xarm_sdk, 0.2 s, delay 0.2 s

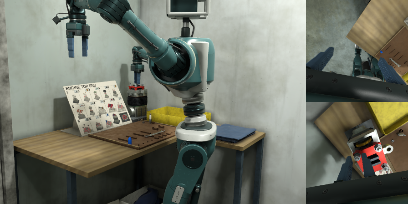R 438 -669 1070, 1 0 -100, -70 71 0, 24. L 429 231 1283, 0 0 -100, 0 -100 0, 110. Base. Camera -165 1453 1330, 22 -96 -18, -97 -23 2
right.set_servo_cartesian([438.2, -668.8, 1069.6, -179.7, 0.2, -135.3])
right.set_gripper_position(184)
left.set_servo_cartesian([429.5, 230.7, 1282.7, 180.0, 0.0, 0.1])
left.set_gripper_position(850)
base.move(0.0, 0.0, 0.0)

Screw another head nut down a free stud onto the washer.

right.set_servo_cartesian([438.3, -669.0, 1069.2, -179.9, -0.1, -83.9])
left.set_servo_cartesian([429.6, 230.7, 1282.8, 180.0, 0.0, 0.1])
base.move(0.0, -0.1, 0.0)
